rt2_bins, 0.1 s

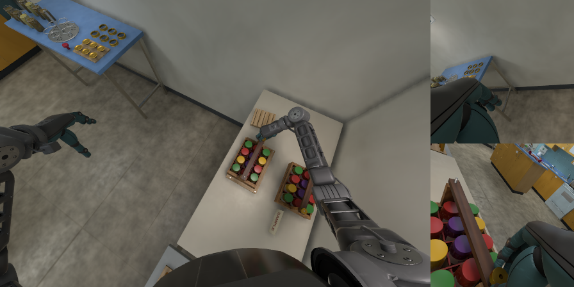R 464 -334 957, 1 1 -100, 0 100 1, 19, tips 15 28 124, 23 62 125, 6 62 125, -10 43 56. L 461 363 1290, 0 0 -100, -100 0 0, 96, tips 15 12 123, 21 -106 124, 4 -106 125, -13 -107 122. Base. Camera 213 -9 1721, 33 -6 -94, -18 -98 0

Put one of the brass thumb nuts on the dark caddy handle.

0 128 127 128 128 128 114 244 128 128 128 128 128 128 128 128 128 128 128 128 128 128 128 128 128 128 0 128 128 128 128 128 128 128 128 128 128 128 128 128 128 128
